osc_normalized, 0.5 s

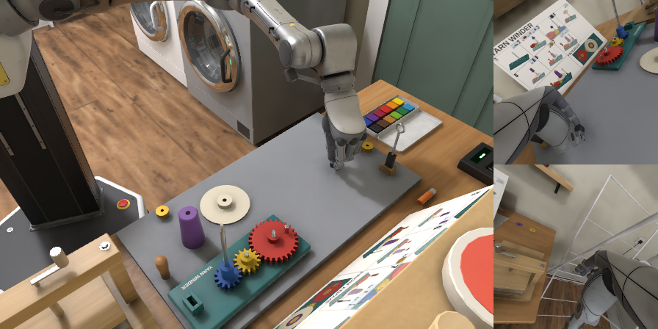R 562 7 291, 0 0 -100, 100 0 0, 104, tips 9 -10 133, 25 112 135, 7 113 135, -11 113 131. L 417 732 42, -1 0 -100, -100 0 1, 4, tips 16 -36 134, 17 -64 135, 7 -48 69, -11 -45 61. Camera 961 406 651, -68 17 -71, 27 96 -3

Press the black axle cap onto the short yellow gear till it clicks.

[0.000, 0.000, 0.000, 0.000, 0.000, 0.000, -1.00, 0.000, 0.000, 0.000, 0.000, 0.000, 0.000, 0.000, 0.000, 0.000, 0.000, 0.000, 0.000, 0.350, -0.487, 0.247, 0.002, 0.007, 0.044, 1.00, 0.000, 0.000, 0.000, 0.000, 0.000, 0.000, 0.000, -0.007, -0.011, 0.000, -0.009, -0.001]
